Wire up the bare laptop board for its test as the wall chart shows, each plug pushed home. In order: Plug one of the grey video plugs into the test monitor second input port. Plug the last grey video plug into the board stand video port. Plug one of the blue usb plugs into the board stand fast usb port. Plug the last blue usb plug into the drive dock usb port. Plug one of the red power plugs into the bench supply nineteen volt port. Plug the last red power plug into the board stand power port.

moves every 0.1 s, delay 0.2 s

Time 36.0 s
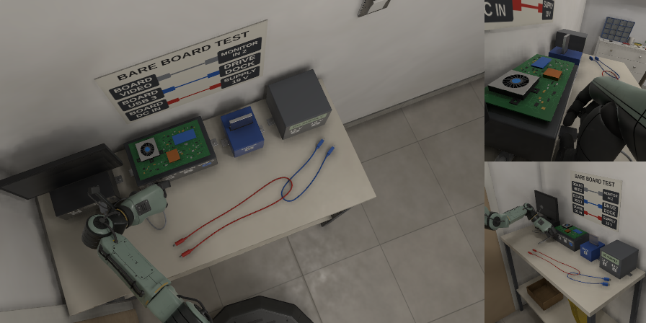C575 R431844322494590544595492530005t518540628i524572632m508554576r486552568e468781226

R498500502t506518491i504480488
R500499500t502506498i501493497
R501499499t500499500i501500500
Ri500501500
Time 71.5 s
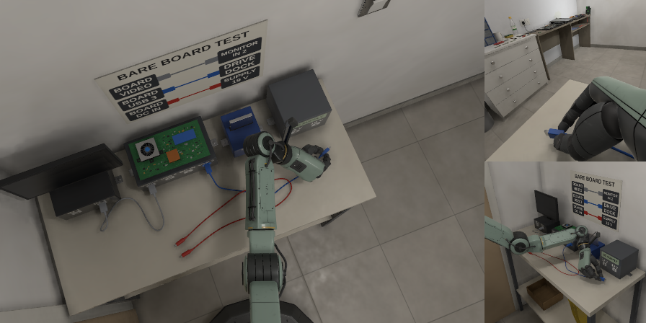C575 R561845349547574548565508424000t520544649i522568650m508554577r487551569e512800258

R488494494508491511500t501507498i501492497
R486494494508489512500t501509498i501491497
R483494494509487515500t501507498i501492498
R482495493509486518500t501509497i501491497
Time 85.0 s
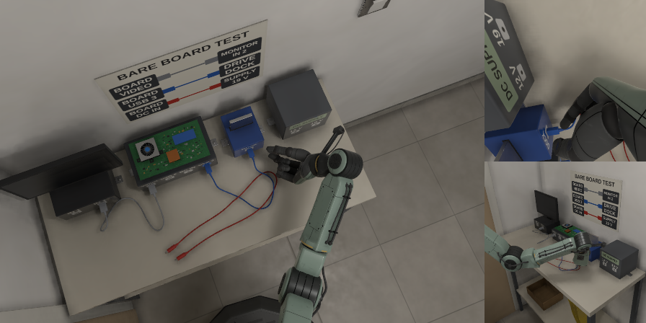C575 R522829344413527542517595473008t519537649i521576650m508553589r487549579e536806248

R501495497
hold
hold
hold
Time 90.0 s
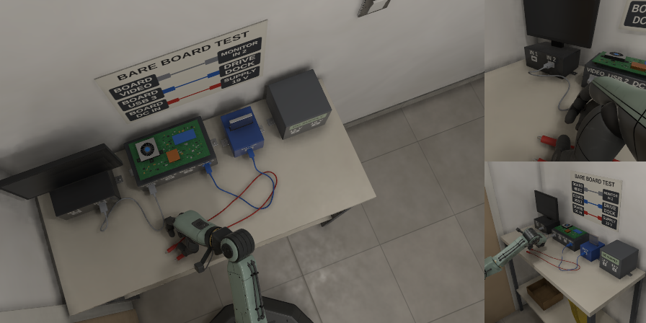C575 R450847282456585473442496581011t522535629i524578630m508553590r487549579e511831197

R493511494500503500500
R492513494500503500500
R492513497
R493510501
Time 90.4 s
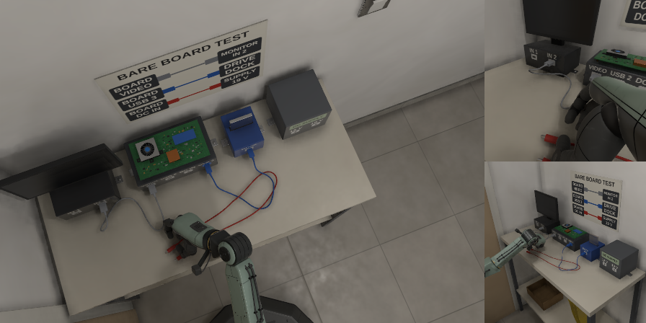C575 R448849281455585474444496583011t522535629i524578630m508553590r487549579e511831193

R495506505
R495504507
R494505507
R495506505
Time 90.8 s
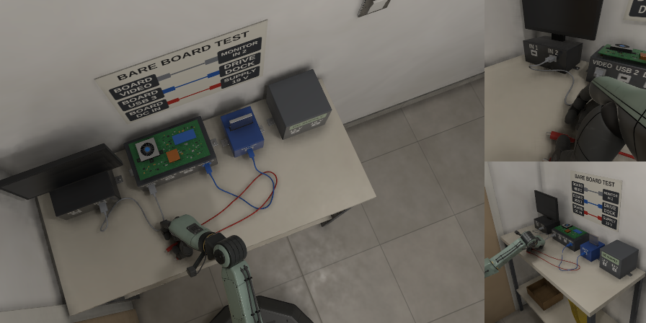C575 R445853281455585474445496583011t523535629i524578630m508553590r487549579e511831193

R496506504
R498506502t498500500
Rt498499500
Ri499500500
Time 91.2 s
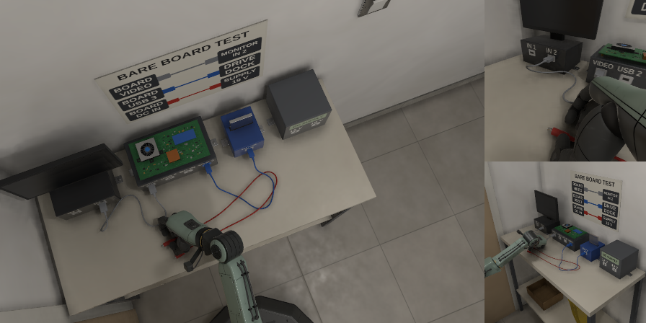C575 R443854284455585474445497583010t524536628i524577630m508553590r487549579e510831196

hold
Rt499498501
Rt499500501i500499500
Rt499504501i500495501
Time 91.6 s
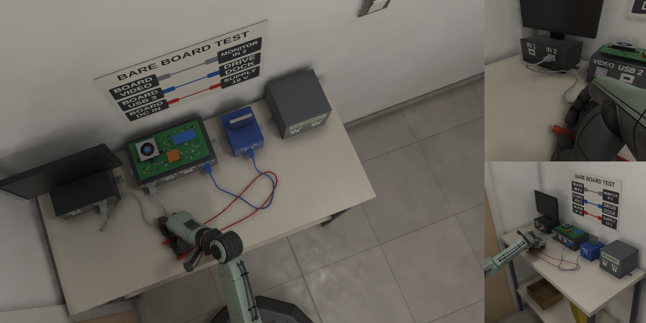C575 R443855284455585474445496583010t523536628i523577630m508553590r487549579e510831195

Ri501495500
Rt500503500i501495500
Rt500502500i501495500
Ri500495500
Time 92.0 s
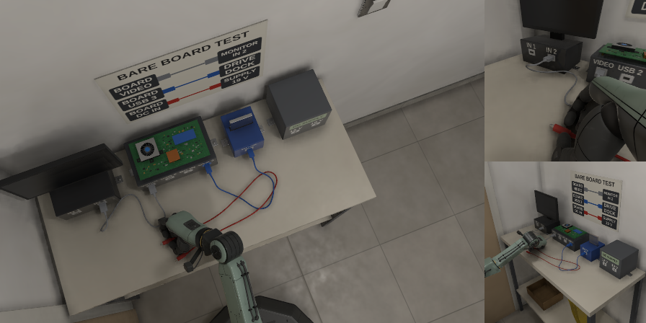C575 R443855283455585474445496583005t523539629i524573631m508553590r487549579e510831195

Rt499502500i500495500
Rt499503501i500495500
Rt499500500i500499499
Rt500504498i501496497m500500498r500500499
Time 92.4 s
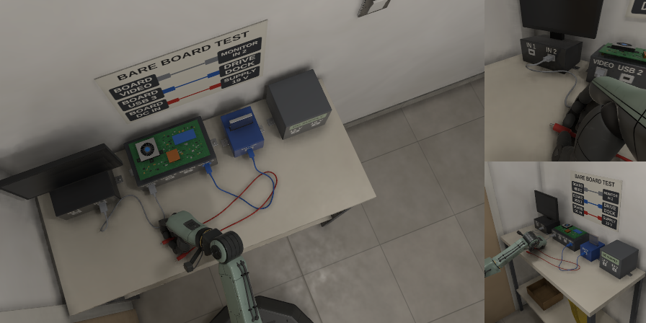C575 R443855284455585474445496583000t523541628i524568631m508553590r487549579e510831195

Rt500508497i502492496m500499496r500500496
Rt500510496i502490495
Rm500500496r500500496
Ri501491495m500500496r500500497
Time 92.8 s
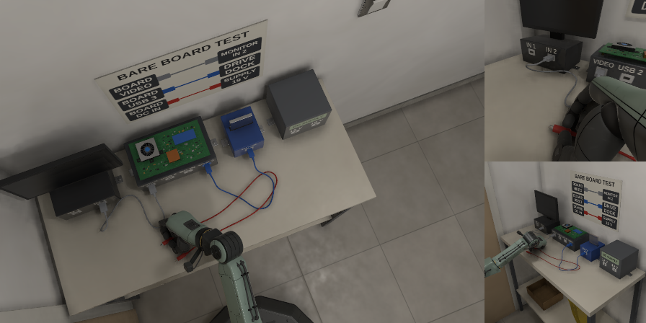C575 R443855284455585474445496583000t523542628i525566631m508552587r487549577e510831195

Rm500500496r500500497
Rm500500496r500501497
hold
Rt501510495i502489494m500500496r500501497
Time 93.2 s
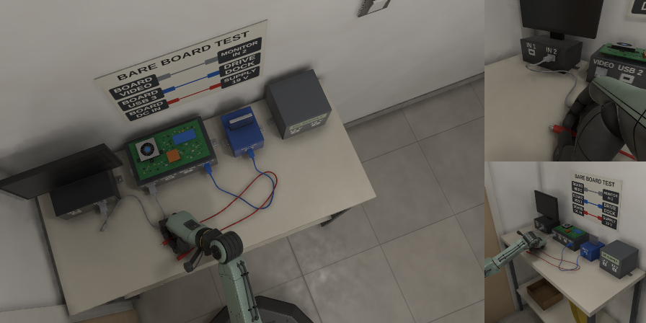C575 R443855283455585474445496583000t523542628i525566631m508552582r487549573e510831195

R500498501t501513494i502487493r500501497
R501495501m500501497r500501497
R504489502500502500500t501512495i502488494m500501498r500501498
R508484503500504500500t501508497i502492496m500501498r500501498
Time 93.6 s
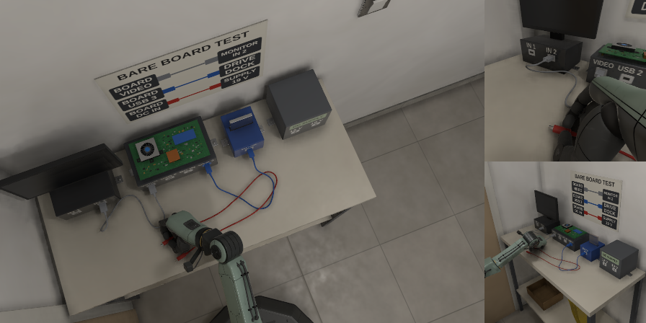C575 R443855284455585474445496583000t522542628i525566631m508552578r487550569e510831195

R516480505500506500500t501507497i502493496m500501499
R523478508500508500500
R531478512500512500500i501492496
R536478515500514500500t501509496i501491495r500500501
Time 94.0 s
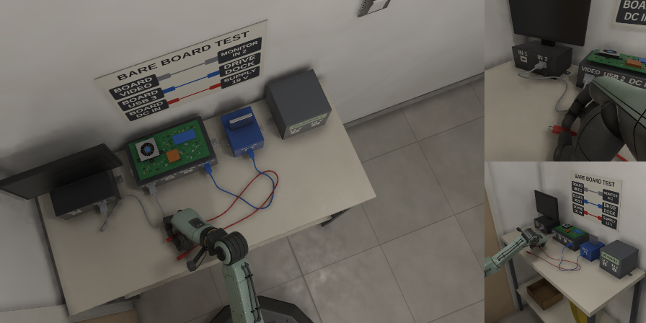C575 R448847286453585478451496587000t522542629i525566632m508554576r487552567e511831195

R539479516500515500500t501510495i501490494
R540481517500516500500t502512494i502489493
R541484518500516500500t502513494i503488492
R540485519500516500500t502514493i503486491
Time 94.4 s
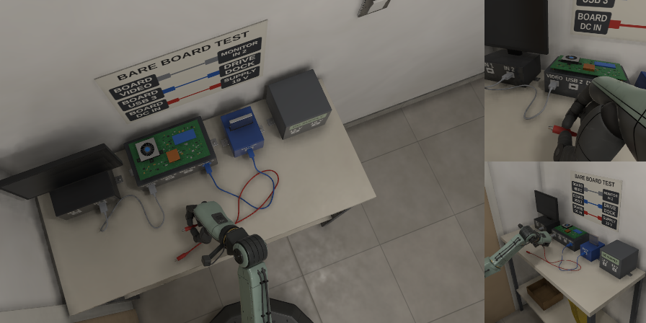C575 R464838293449585489472495596000t522542629i525566632m508554576r487552568e512831195

R541486520500517499500
R541488520500517499500
R541490520500517499500t503514493
R541491521500518499500
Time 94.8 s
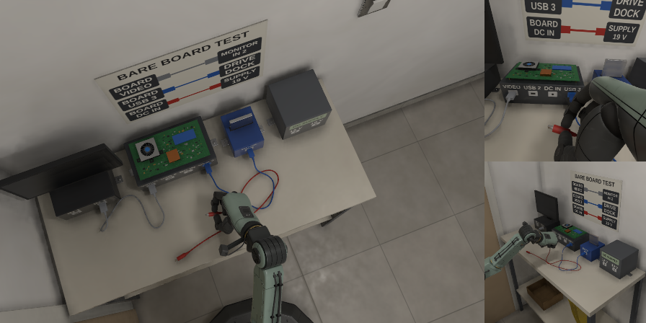C575 R480832301447585501493495600000t521542629i527566632m508554576r487552568e514831197

R541493522500518499500
R541495523501518500500
R540497523501518500500
R540499524500518499500
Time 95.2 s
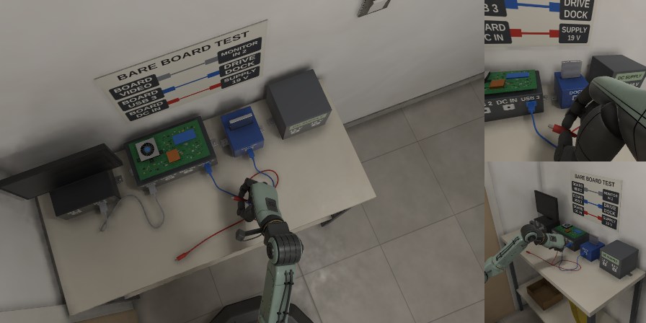C575 R500828312450585516523496597000t521542629i525566632m508554576r487552568e516830201

R540501524500518499500
R540503525501518499500
R538506525501518499500
R538507526500519499500
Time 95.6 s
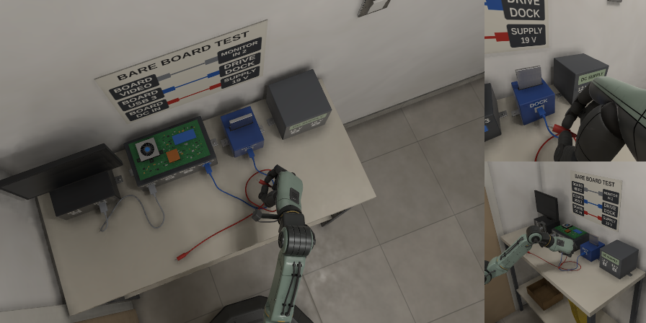C575 R518827323455585529548495588000t522542629i525566632m508554576r487552568e518829207

R538509526500519499500
R537510526501518499500
R536513526501517499500
R535514526500518499500
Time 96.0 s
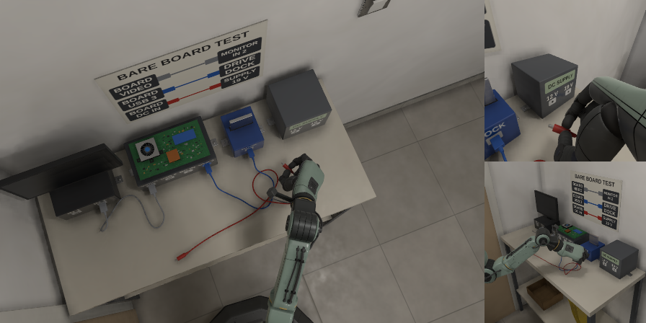C575 R536831335465585540570495571000t522542629i525566632m508554576r487552568e520827213

R534516527500518499500
R532518527501517498500
R529519526501515498500
R525518524500514499500
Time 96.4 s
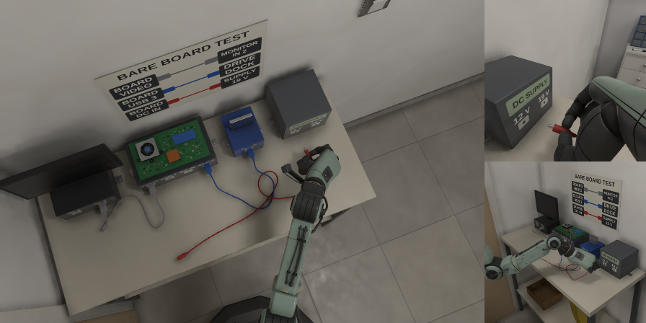C575 R550836345475585547584495554000t522542629i525566632m508554576r487552568e522824222

R518515521500511499500
R510511517500507499500
R503506511500504499500
R499503506
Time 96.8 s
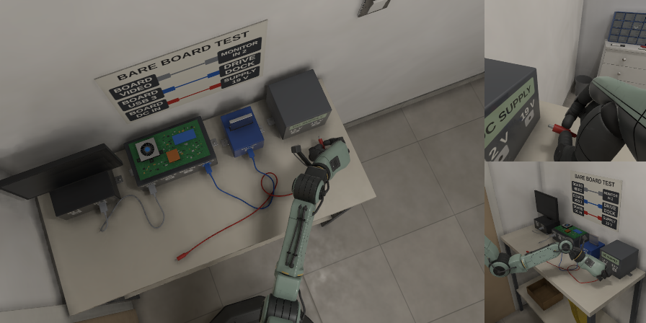C575 R561844356485585551593495536000t522542629i525566632m508554576r487552568e524820231

R499501503t503512494i502488493
Rt502508496i501492495r500500499
Rt502507497i501493496
hold
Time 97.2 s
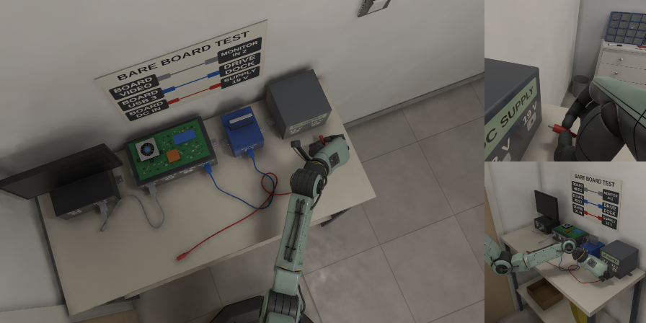C575 R562846359488585551594494533000t522542629i525566632m508554576r487552568e524818234

hold
R499499503499499499500
R498499506497499499500
R497499509495498498500
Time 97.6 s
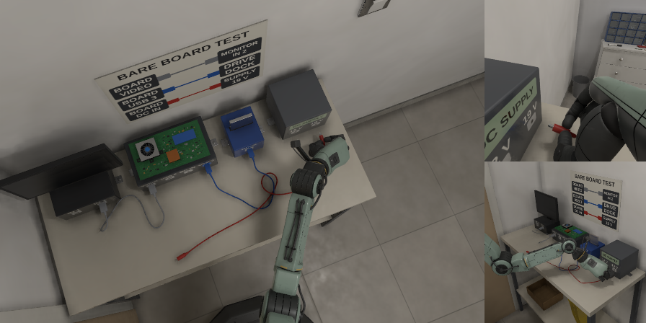C575 R562846359488585551594494533000t522542629i525566632m508554576r487552567e524818234

R497499511494497497500
R496498512494497498500
R495498512495498498500
R496498509
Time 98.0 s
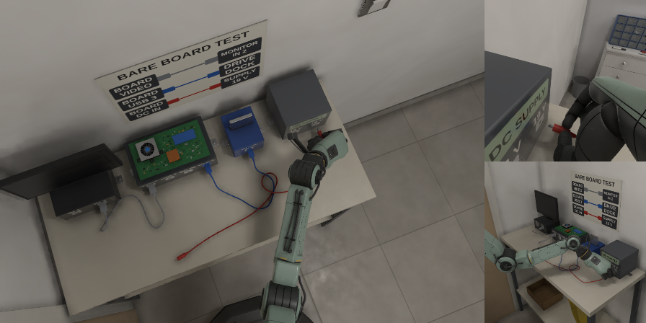C575 R561845363489589545593493536000t522542629i525566632m508554576r487552567e524815240

R497499506
R499500504
R499499503
Rt502508496i502492495r500500501
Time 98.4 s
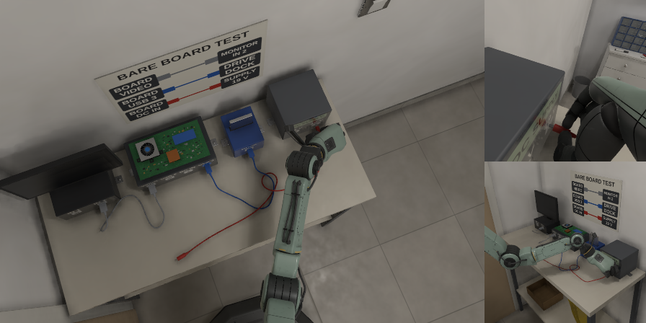C575 R560845367490591541592493538000t522542629i525566632m508554576r487552567e524811245

Rt502509496i502491495
Rt502511495i502489494
Rt502512495i502488493
Rt503514493i503486491
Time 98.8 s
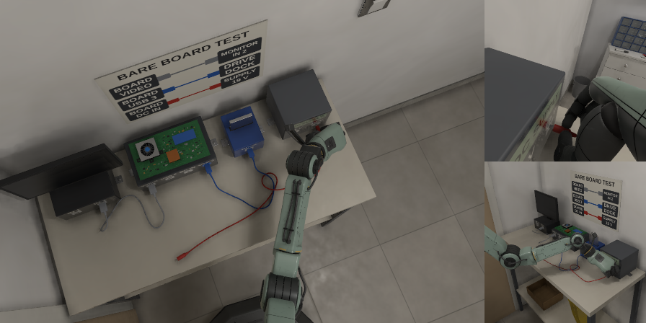C575 R560845367490591541592493538000t522542629i525566632m508554576r487552568e524811245

R499500500
R500500499
R501500496
R502499493
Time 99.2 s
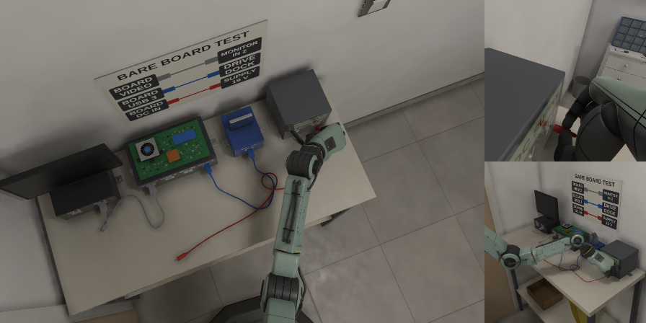C575 R560845367490591541592493538000t522543629i525566632m508554576r487552568e524811245

R503499492t502510496i502490494r500500499
R503500492499500500500t502506497i502493496
R502501494
R502500496i501493496
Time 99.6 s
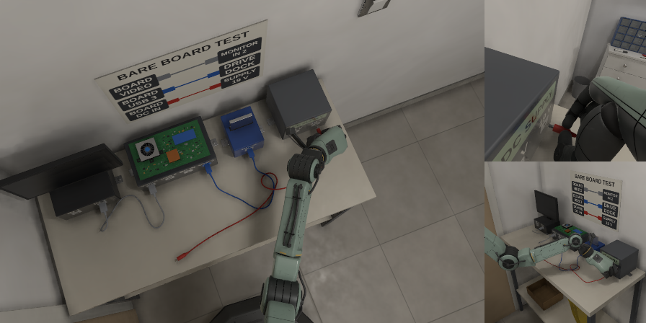C575 R561845364490591541592493538000t522543629i525566632m508554576r487552567e524813243

hold
hold
hold
R499500501
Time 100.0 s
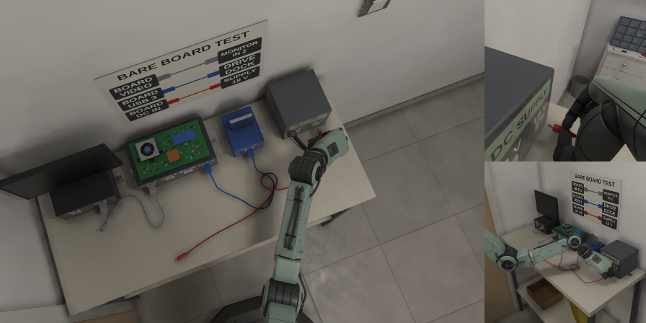C575 R562845363490591540592493538000t523542629i525566632m508554576r487552567e525813241

R498499503
R497498504501499500500
R496498505
R496499506
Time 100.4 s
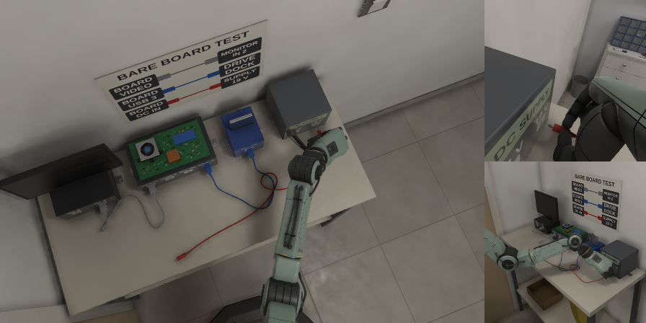C575 R561845364490591540592493538000t523542629i525566632m508554576r487552567e525813242

R497499506
R498500505
R499500504
R499499503501500501500
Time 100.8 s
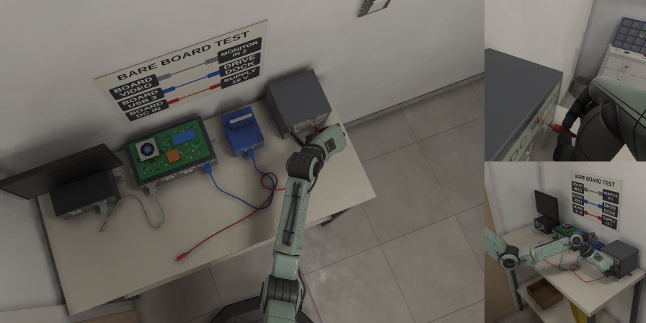C575 R559844366490591541592493539000t523542629i525566632m508554576r487552567e524812244

R498499503t501508496i501492495r500500501
R499500503t502509496i502490494
Rt502511496i502489494
Rt503512495i503488493
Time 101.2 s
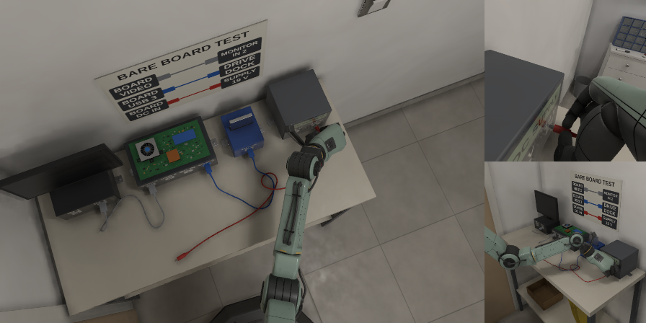C575 R559844367489590541592494539000t521542628i525566631m508554576r487552567e524811244

Rt503513494i503487492
Rt503513493i502486491
R498500501
R499499499
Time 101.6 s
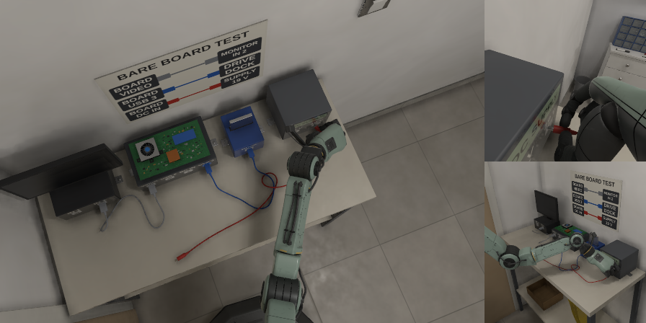C575 R560844367489590541592494539000t521543629i529566632m508554576r487552568e524811244

R501500496
R503500494
R504500492t503510496i502490494r500500499
R503500491t502506498i501493496
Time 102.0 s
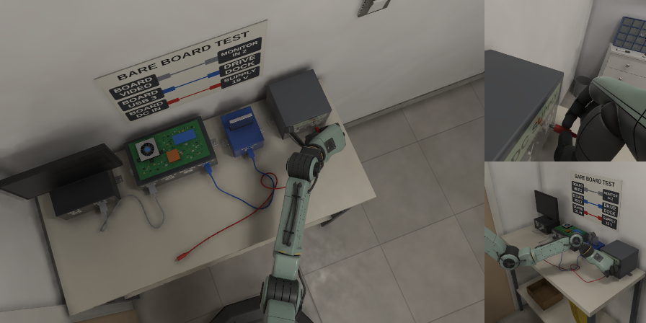C575 R559844366489590541592494539000t521543629i525566632m508554576r487552568e524812244

R502500494
R502500497t502506497
hold
R500500499
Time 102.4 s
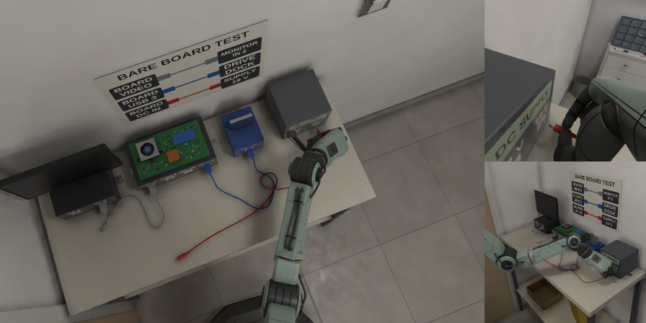C575 R561844363489590542592494539000t522542629i525566632m508554576r487552567e524814241

hold
hold
R499500502499500499500
R499501504498500499500
R498501506498501499500
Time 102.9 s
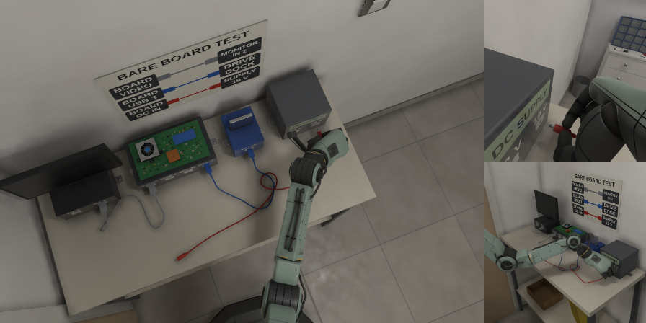C575 R561844362489590541592494539000t522542629i525566632m508554576r487552567e525814241

R498500507498501499500
R498500507498500499500
R498500506
R498500506
